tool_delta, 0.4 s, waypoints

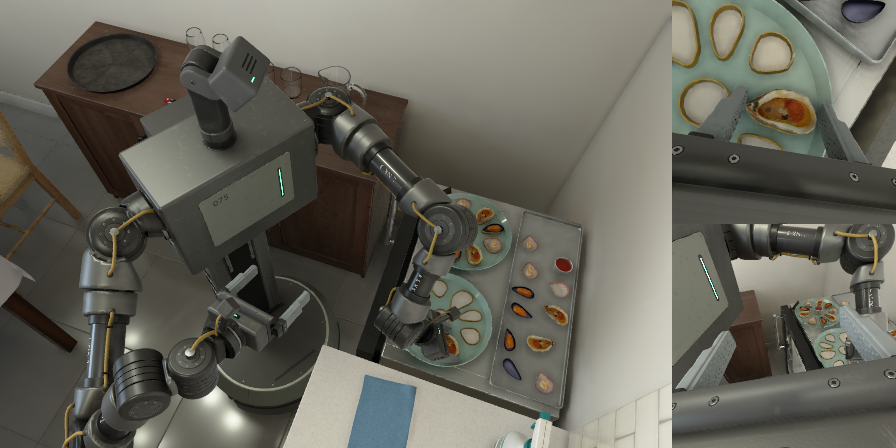R -106 836 402, 55 24 80, 83 -17 -52, 110. L 297 1254 441, 62 78 6, 9 1 -100, 74. Base. Camera 1256, 0 84 54, 100 0 0

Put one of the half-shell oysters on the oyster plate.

R500499500500500500500 L499500500500499500515 B500500500
